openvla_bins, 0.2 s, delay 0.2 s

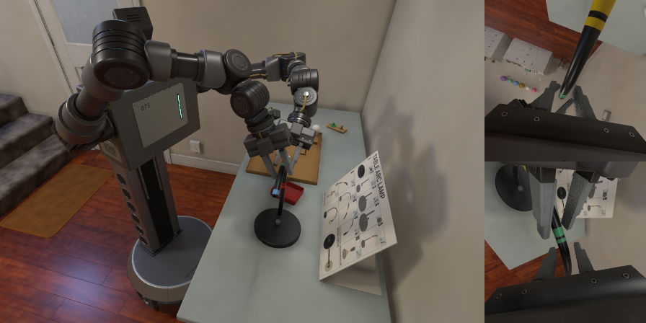R 104 28 724, 41 84 35, 87 -26 -42, 34. L 117 7 768, -36 88 -29, 93 33 -14, 34. Base. Camera 863, 0 -79 -62

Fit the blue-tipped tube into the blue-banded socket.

120 112 121 128 128 128 78 148 107 158 144 139 123 78 128 128 128
